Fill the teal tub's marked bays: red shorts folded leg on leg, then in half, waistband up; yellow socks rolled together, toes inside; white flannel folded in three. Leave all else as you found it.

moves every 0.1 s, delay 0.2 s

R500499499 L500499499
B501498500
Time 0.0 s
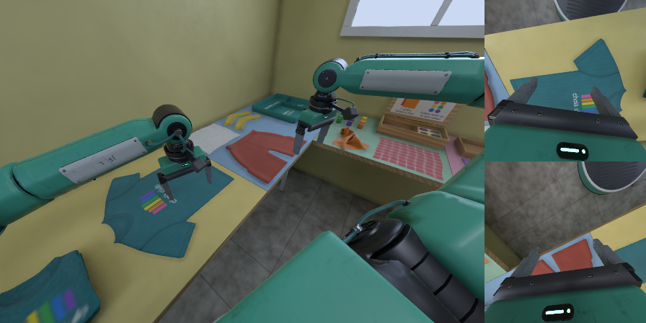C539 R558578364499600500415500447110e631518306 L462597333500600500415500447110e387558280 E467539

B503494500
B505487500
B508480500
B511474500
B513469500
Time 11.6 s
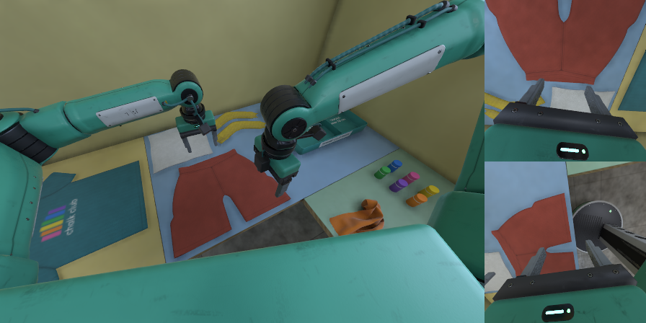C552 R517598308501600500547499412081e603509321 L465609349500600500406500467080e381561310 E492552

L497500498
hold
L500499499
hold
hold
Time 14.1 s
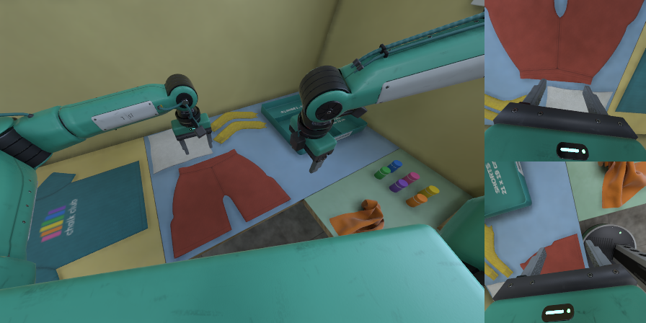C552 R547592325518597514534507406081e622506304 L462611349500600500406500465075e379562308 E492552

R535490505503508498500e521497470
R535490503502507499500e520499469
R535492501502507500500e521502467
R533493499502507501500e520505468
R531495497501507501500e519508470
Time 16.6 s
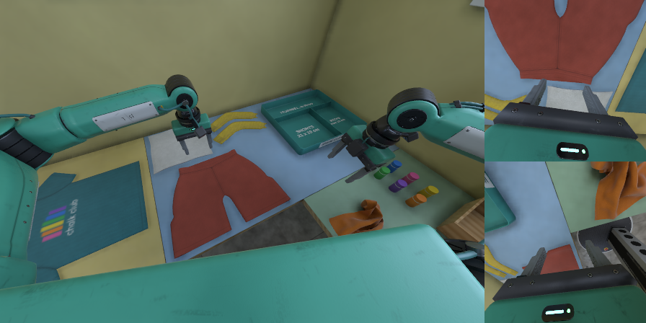C552 R574605323480598503532509406081e658561265 L462612350500600500406500465075e378563308 E492552

R477501500500487501500e492509527
R478501500501488500500e490507527
R479501499501488500500e488504527
R480500499501488499500e488500527
R482499499502488498500e488498526
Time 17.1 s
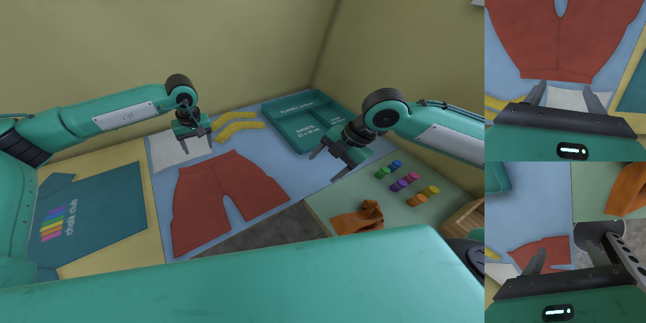C552 R562606324478597499552511415081e655565277 L462611349500600500406500465075e379563308 E492552

R483499499502489497500e489495525
R485499499501489497500e488494524
R487498499501489497500e488492522
R489498498502491497500e488490519
R491498499502492496500e489489518
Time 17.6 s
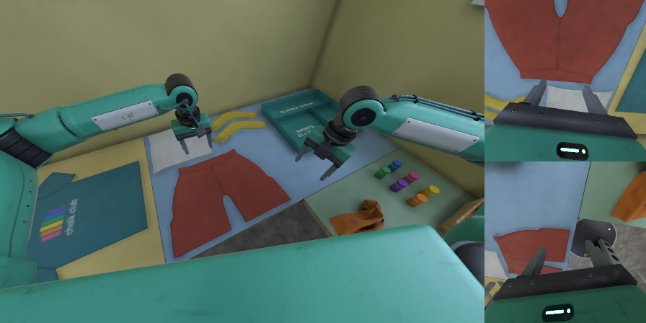C552 R553605324484599496571509430081e648561293 L462611349500600500406500465075e379562308 E492552

R492498499502492496500e489488517
R493498499502492496500e490490516
R495498500502493496500e491490513 Le500500500
R496498500501494496500e491489512
R497498499501495496500e493490510
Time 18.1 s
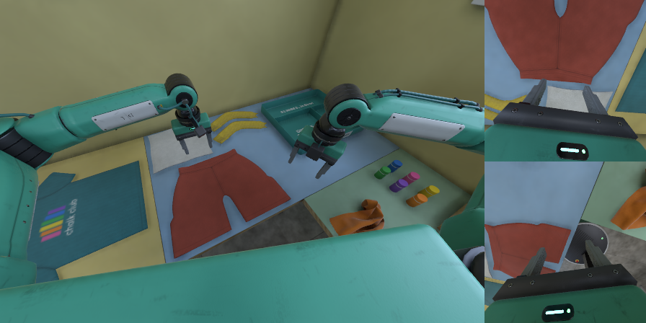C552 R549605324491600498581506441081e644557300 L462611349500600500406500465075e379563308 E492552

R497498499501495497500e494491508
R498498500501496497500
R498498500501497497500e494491507
R499499499501497498500
R499498499501498499500
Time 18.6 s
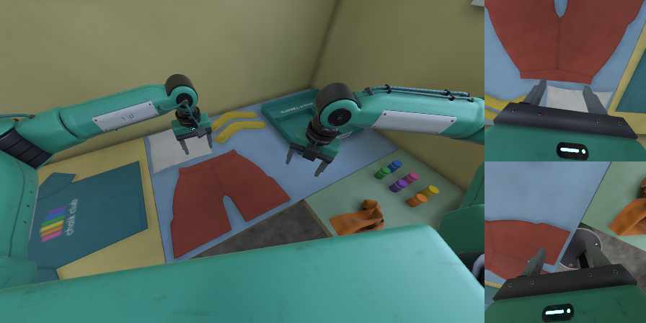C552 R548604324498600499586501449081e639550305 L462611349500600500406500465075e379563308 E492552

R499498499501499499500
hold
hold
R498500499500500500503 L499500499500500500503
R491501495500498500500e491496509 L498502499
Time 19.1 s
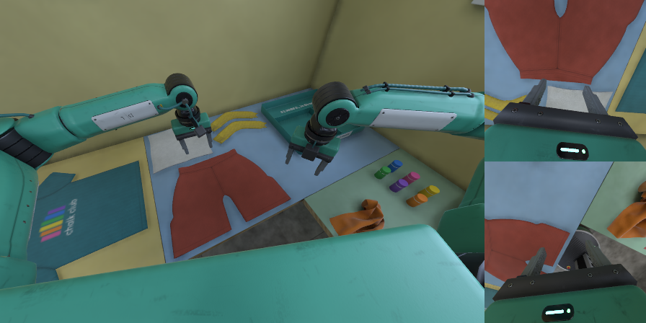C552 R547604324500600500587500451081e638549306 L462611349500600500406500465075e379562308 E492552

R483502490500495500496 L495504499500499500494
R472504485500492500500 L492507498
R464507480500490500497 L491509497500499500493
R461508479500489500500 L490509498
R461508479500489500500 L490510498500499500500
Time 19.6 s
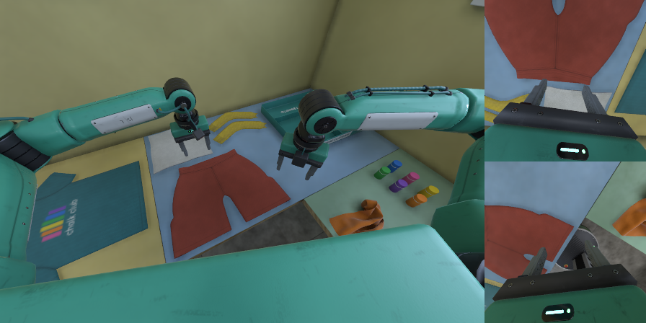C552 R538606320500600500591500459076e632548313 L460614349500600500407500464070e377564307 E492552

R461508478500490500500e454501532 L491510498
R461509478500490500496e450499529 L491509498500499500496
R462510479500489500500 L491509498
R462510479500489501500 L491510498500499500500
R462510479500489501497 L491509498
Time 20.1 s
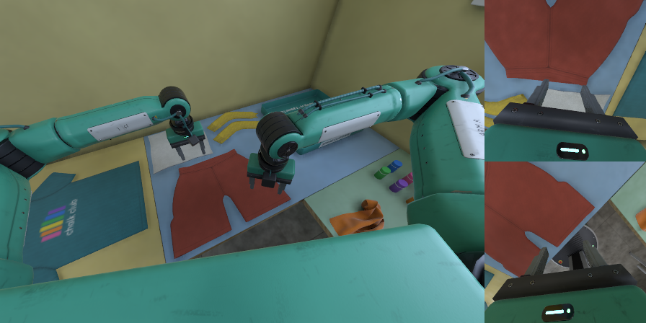C552 R514611308501600500598499481072e602548334 L454619349500600500407500462066e373567303 E492552

R463511479500489500495 L491509498500499500496
R463512479500489500500 L492509498
R462512480500490501500 L492509498500499500500
R463512479499490501500 L491510498501499500500
R463512479499489501495 L491510499501499500496
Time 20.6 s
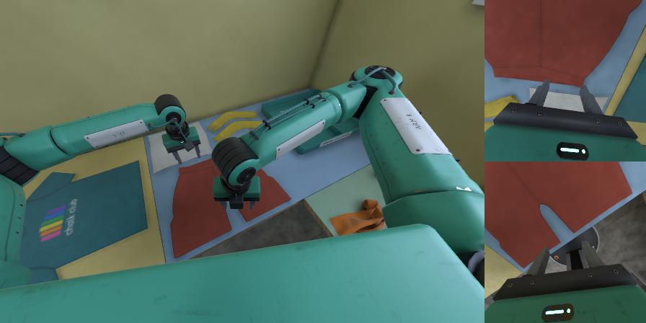C552 R495618298501600500600499500067e578552341 L450625348500600499408500461062e371569300 E492552

R463513479500489501500 L492509498500499500500
R464514479500490500497 L492509498500499500500
R464515479500490500500 L492509498500499500500
R464515480500489501497 L492509499500499500496
R465515480500489501500 L492509499500499500500
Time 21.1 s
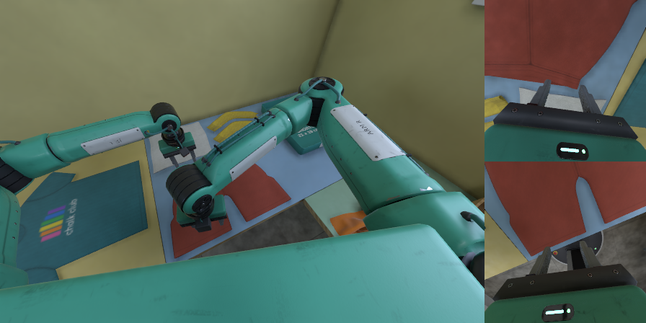C552 R474625287501600499598499520059e550559342 L445631348500600500409500459058e368571297 E492552

R466516480500490501500e461509488 L492509498500498500500
R469516481500491501500 L493508498
R472514483500492501496 L494507498
R479511487500494501500 L495506499
R486507491500495501500 L497504500500499501503
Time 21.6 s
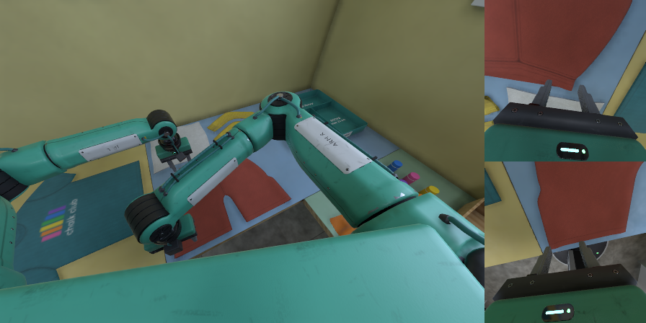C552 R455635277501600500592499539052e526565336 L441636347501600500410500457054e365574294 E492552

R493503495
L501499499500500500497
hold
hold
hold
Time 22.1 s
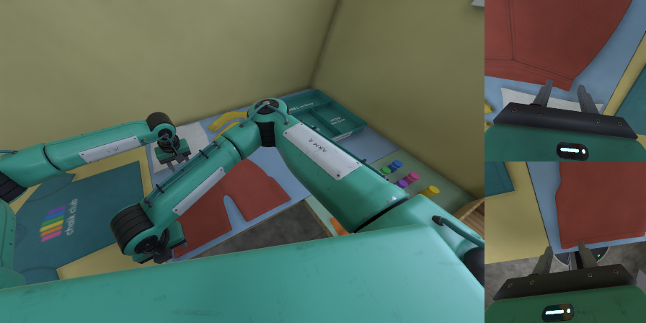C552 R449638274500600500590500544052e519567332 L439638347500600499410500456052e365574293 E492552

hold
hold
hold
R502499500 L502499499
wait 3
R501500499
R501502499 L501501500
R501503499 L501503500
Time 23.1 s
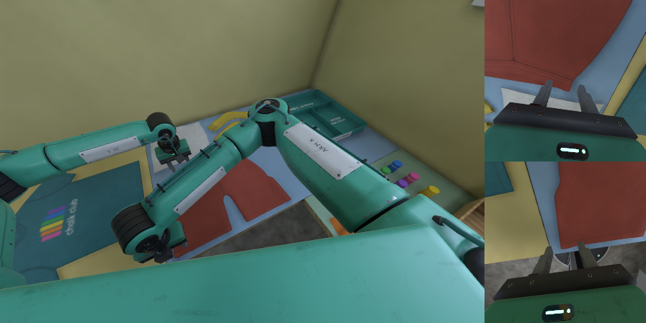C552 R449638274500600500590500544052e519567333 L439638347500600500410500456052e365574293 E492552

R500504500 L501504500
R500505500 L500504499
R501505499 L500505499
R501504499 L500505500
R501505499 L501504500
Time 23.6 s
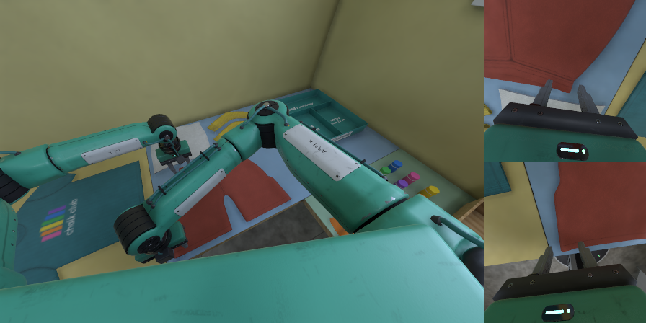C552 R449640274500600500590500544052e519569332 L439640347500600499410500456052e365575293 E492552

R501505499 L501504500
R500505500 L500504500501500500500
R500505500501500500500 L500504500
R500505499 L500505500
R500504499 L501505500
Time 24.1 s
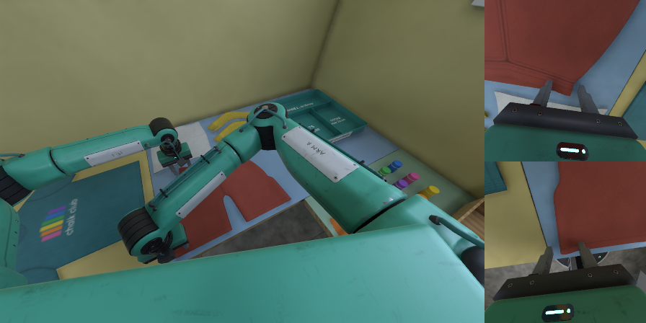C552 R449644274500600500590500544052e519570332 L439644348500600500410500456052e365577292 E492552

R501505500 L501505500
R501505500 L501504499
R501505500 L501504499
R501498499 L501499499
hold
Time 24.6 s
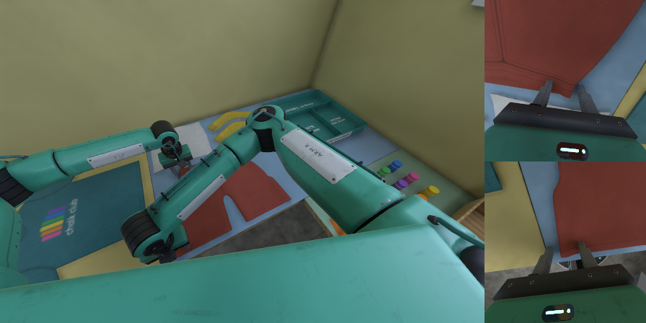C552 R449646274500600500590500544052e518572332 L439646348501600500410501456052e365578292 E492552

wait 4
R501500500
L501500499
R501501499 L501501499
R501502499
R501502499 L501501499
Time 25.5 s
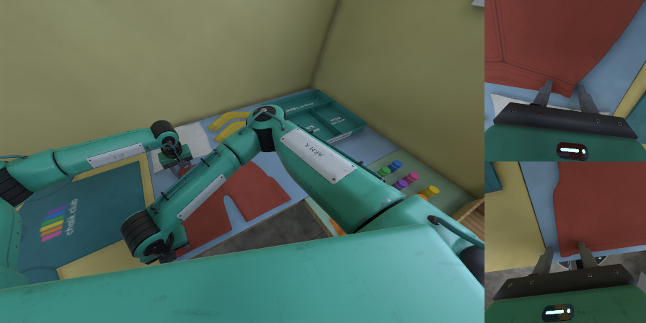C552 R449646274500600500590500544052e518572332 L439646348501600500410501456052e365578292 E492552

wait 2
L501502499
R501501500500500500487 L501502499500500501487
R503501500 L502501500
R504501501499500501480 L504501501500501501477
R505501501 L504501501
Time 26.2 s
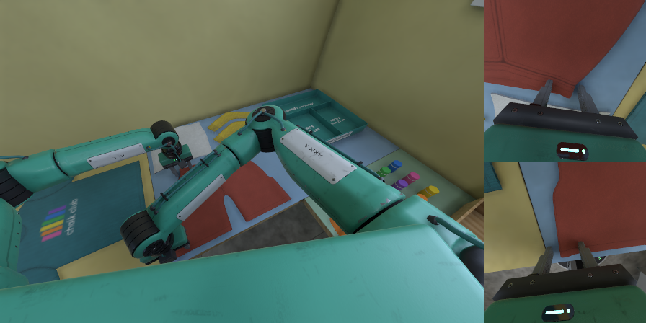C552 R449646274501600501590499544047e518572332 L439646348501600501410501456049e365578293 E492552

R505501501500500501490 L504502501499500501490
R505502502500500500490 L505502502499500500490
R505502502500500500492 L505501502500500500492
R506501502500501500492 L505501502500500500492
R505501501 L504502501
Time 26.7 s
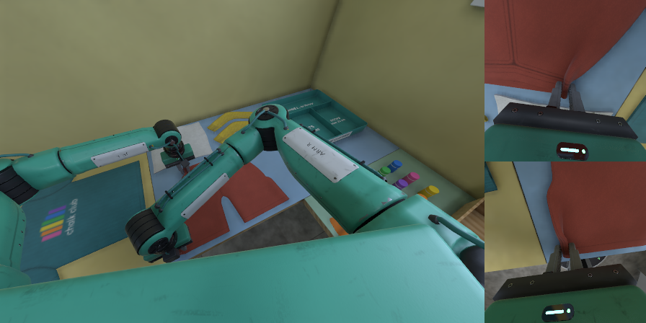C552 R451646276500600500590499544010e521571333 L441646349501600500410501457008e367578295 E492552

R504502500500500500500 L503502501
L502501500
R502501500 L502501500
hold
hold
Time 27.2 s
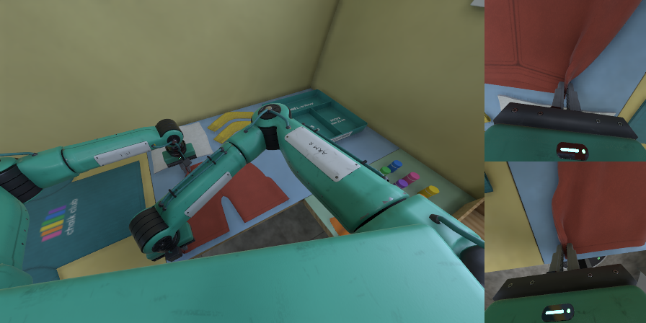C552 R452646276500600500590500544008e522571334 L442646350500600500410500457006e368578295 E492552

R502500500
R502494500 L501498500
R503485500 L502494501500500501500
R504475501499500501495 L503488501500500502500
R506468502499500502500 L505484501
R509466503 L506482501500500502500
R511467504499500501500 L506483502499499502500
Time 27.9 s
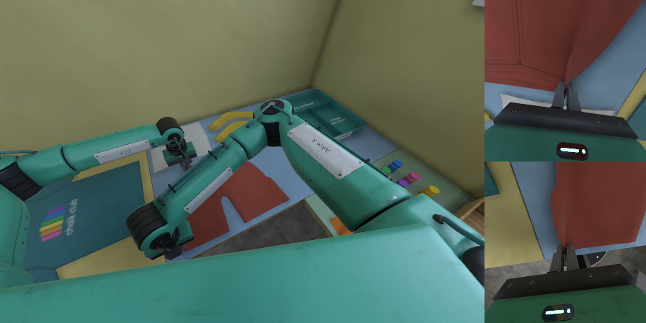C552 R454638276499600499590501543003e525566335 L443642350499600500410499457006e369577296 E492552

R513468506499500502500 L506484503499499502500
R515469507499500502500 L508484503499500502500
R517470507499500502500 L510485503499501503500
R520472508498500503500 L511486504499500503500
R522475510 L512487505499500503500
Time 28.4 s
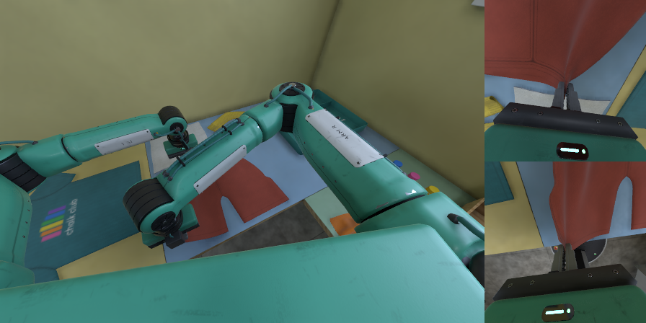C552 R459622279496600498590504543003e533559338 L446635351496600498410495456006e372573300 E492552

R524478511499500502500 L513488505498500503500
R525480511499500503500 L514489506498500503500
R527482512498500503500 L514490506499500503500
R528484513498500503500 L515491506499500503500
R529486513498500503500 L515492506498500504500
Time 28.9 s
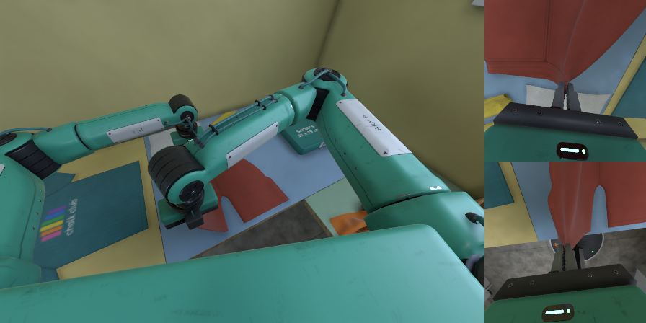C552 R471609285490599496590510543003e551553342 L452628354490599495411489457006e379570307 E492552

R530488513498499503500 L516493507498500504500
R529490513499500503500e548500496 L516494507499500503500
R527493512499500503500e547501494 L514496506499500503500
R524494511499500503500e543503492 L512497505499500503500
R519496508499500502500 L510498504
